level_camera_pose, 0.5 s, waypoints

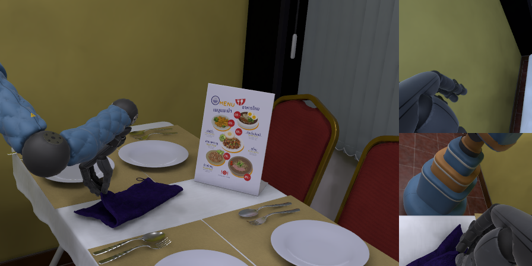R -228 631 1245, 23 97 -2, -96 24 14, 0, tips 18 40 122, 24 56 124, 6 54 123, -13 52 121. L -629 137 1632, 0 100 0, -18 0 -98, 96, tips 17 13 122, 29 -106 123, 6 -107 125, -18 -107 121. Camera 712, 2 35 94, 100 -5 0
R443658561523597498404524514000t500500500i500500500m500500500r500500500 L343534658500600500482500402096t500500500i500500500m500500500r500500500

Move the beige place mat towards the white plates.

R436664561530595498405530506000t501508497i500494498m500498499r500501500
